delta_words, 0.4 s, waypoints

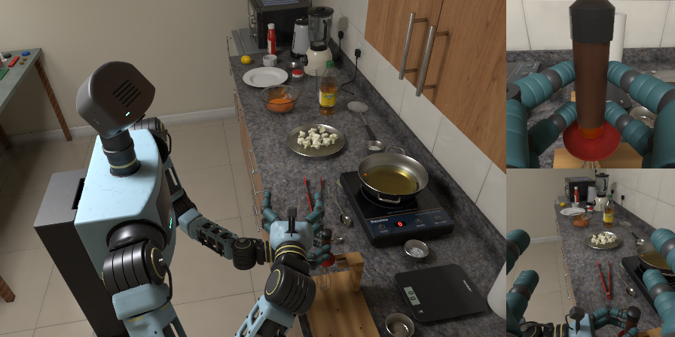R 50 594 620, 10 4 99, 100 0 -10, 90, tips 19 -53 131, 19 53 131, -19 53 131, -19 -53 131. L 144 859 720, 100 -1 4, 4 0 -100, 16, tips 19 17 130, 19 -16 130, -19 -16 130, -19 17 130. Base. Camera 1082, -4 62 78, 100 6 0

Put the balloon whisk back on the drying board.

R right 0 tipaway 0 open 1t500501500i500500500m500500500r500500500 L right 10 down 3 away 1 tipaway 0 close 15t500479490i500532481m500534479r500465478 B500500500
